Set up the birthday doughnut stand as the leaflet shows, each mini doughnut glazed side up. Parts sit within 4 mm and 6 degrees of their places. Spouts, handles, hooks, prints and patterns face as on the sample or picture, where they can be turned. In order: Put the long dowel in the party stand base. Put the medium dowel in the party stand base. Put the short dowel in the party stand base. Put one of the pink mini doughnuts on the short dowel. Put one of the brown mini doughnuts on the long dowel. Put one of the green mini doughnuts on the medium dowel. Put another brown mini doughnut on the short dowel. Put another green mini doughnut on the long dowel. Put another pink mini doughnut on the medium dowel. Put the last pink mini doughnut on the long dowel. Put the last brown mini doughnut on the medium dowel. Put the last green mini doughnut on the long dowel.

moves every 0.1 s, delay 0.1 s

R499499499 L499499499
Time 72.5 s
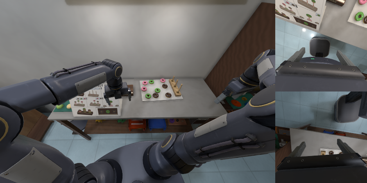C549 R620603322500600500403500474110e566534266 L474615328500600500597500526110e436535263

B502501505
B506503516
B511506531
B516509546
B520511558
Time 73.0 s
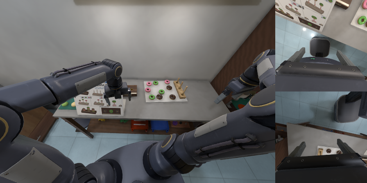C549 R620603322500600500403500474110e565534266 L474614328500600500597500526110e435535263

B522513564
L500500499 B524514568
B524514568
B522512564
B520511557
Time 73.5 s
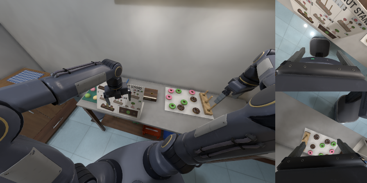C549 R620603322500600500403500474110e566534266 L474615328500600500597500526110e436535262

B516509546
B511506531
B505503516
hold
hold
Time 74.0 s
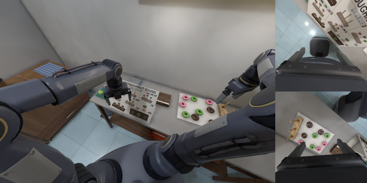C549 R620603322500600500403500474110e566534266 L474615327500600500597500526110e436535262

hold
hold
hold
hold
R501494498500500500460 L494499496
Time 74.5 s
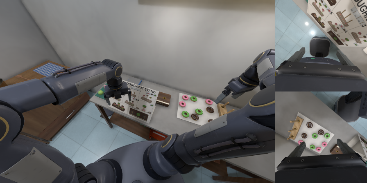C549 R620603322500600500403500474110e566534266 L474615328500600500597500526110e436535263

R504488498499500500460 L486499493
R515483496496500499460 L473500489
R529481493492501497500 L462500484
R543485491488502496500 L452499480
R554490489485502496460 L444499477
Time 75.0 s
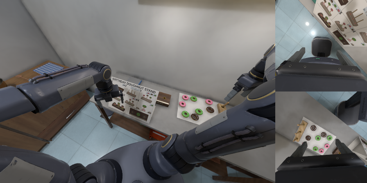C549 R633595320503599488403500475085e573537274 L458615321500600500597500526110e427534252

R559497489483502495460 L442500475
R560505489482501495466 L441500472
R554518489484501496500 L444499469
R549531490486501496500 L445499464
R537543492490501496500 L449499460
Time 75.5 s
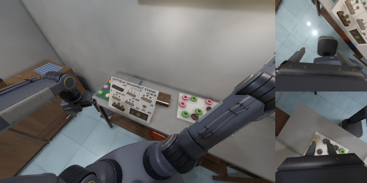C549 R665604314509590457402499478036e593555295 L424615303500600500597500526110e418536230

R527552494493501497500 L452500455
R517556495495500498500 L457500450
R510557497497500499500 L462500447
R504549498499500499500 L468499444e503520448
R501541499 L472499441e507525446
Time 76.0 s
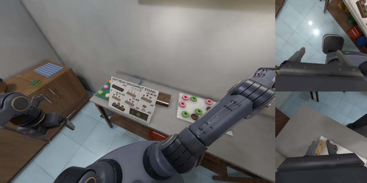C549 R672631313510587451402500479036e601566301 L405615279500600500597500526110e417544202

R499527499 L475500439e512529447
R499515499 L480500441e516530452
R499507500 L483499447
L486499455
L490500470
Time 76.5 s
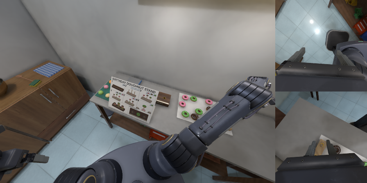C549 R672640313511587451402500479036e602568302 L394615248500600501597500526110e426559178

L493500481
L496499492
L498499497
hold
hold
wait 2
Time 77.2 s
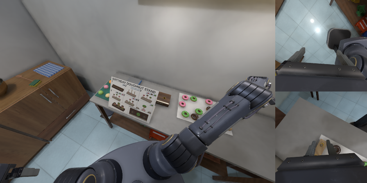C549 R672640313511587451402500479036e602568302 L393615245500600500597500526110e428562175

R499499499
L498500500
hold
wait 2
R499504500
R499511499
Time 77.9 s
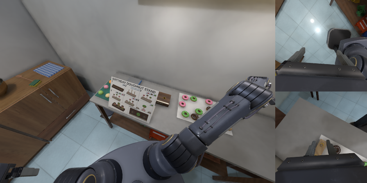C549 R672640313511587451402500479036e602568302 L392615245500600500597500526110e428562176

R500522499
R500529499
R500528499
R500523499
R499516499
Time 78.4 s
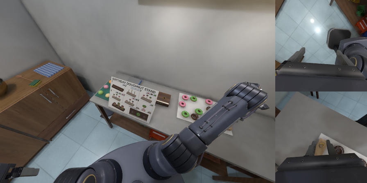C549 R672654313511587451402500479036e604573304 L392615245500600500597500526110e428562176

R499510500
hold
R500500500
R500499500500500500464
hold
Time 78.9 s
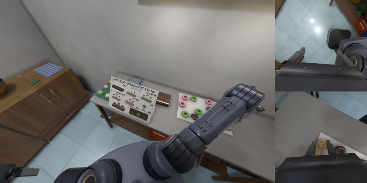C549 R672657313511587451402500479036e605574305 L392615245500600500597500526110e428562176

hold
R499499499
hold
hold
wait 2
R499493500
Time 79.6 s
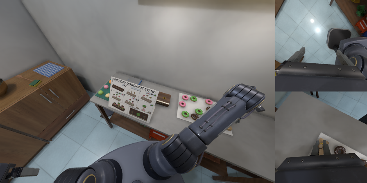C549 R672657313511587451402500479012e605574305 L392615245500600500597500526110e428562176

R499485500
R497473501500501500500
R491465504500502500500
R474466513500507500500
R456472522500511500500e483480500
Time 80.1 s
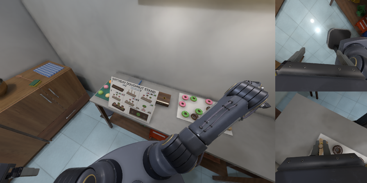C549 R669645315509587451402500482012e600567304 L392614245500600500597500526110e428562176

R447481526499513500500
R445488528500515501500
R442493530500516501500
R442496530500516501500
R442498530500516500500
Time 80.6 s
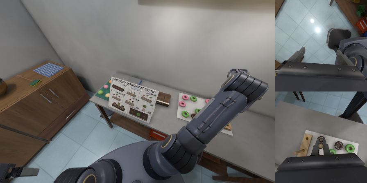C549 R640637330496587450400500508012e591560306 L392614245500600500597500526110e428562176

R443499530500515500500
R444500530500515501500
R442500531500516501500
R442500531500516500500
R443500530500515500500
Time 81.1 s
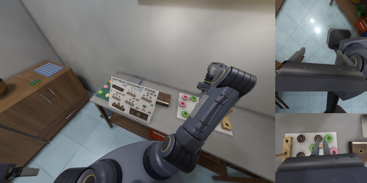C549 R609637347482587453407501537012e583558311 L392614245500600500597500526110e428562175

R443500530500515501500
R443500531501516501500 L500500499
R445499530501515500500
R445499530500515500500
R445500530500515500500
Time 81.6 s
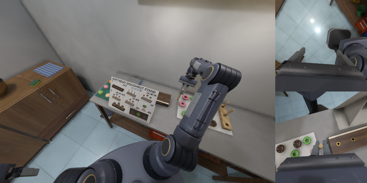C549 R578637364470587460421501561012e575558318 L393615245500600500597500526110e428562175

R444501531501516501500
R444501531501516501500
R447502529500515500500 L500500499
R453504526500513500500
R462505521501510500500
